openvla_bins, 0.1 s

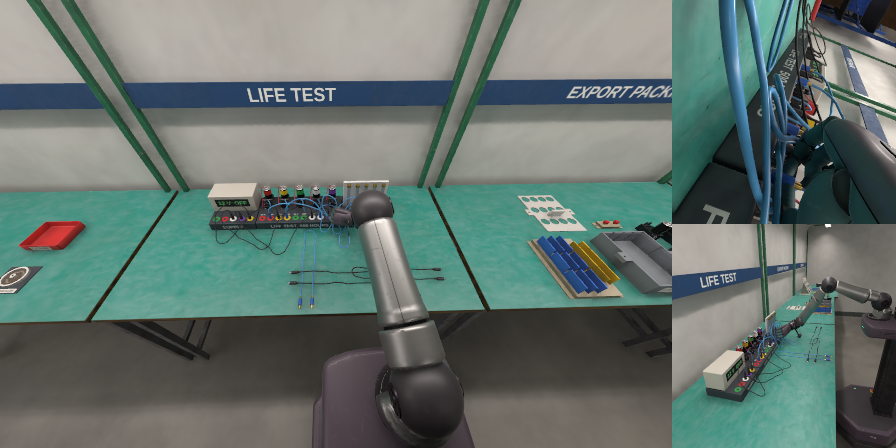R 3 -54 1025, -21 -46 86, -98 11 -18, 0, tips 15 37 105, 18 58 108, 6 45 63, -10 43 56, -22 41 51. Base. Camera 786, 0 -67 -74

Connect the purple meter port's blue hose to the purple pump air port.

130 129 128 128 128 128 0 128 128 128 128 128 128 128 128 128 128 128 128 128 128 128 128 128 128
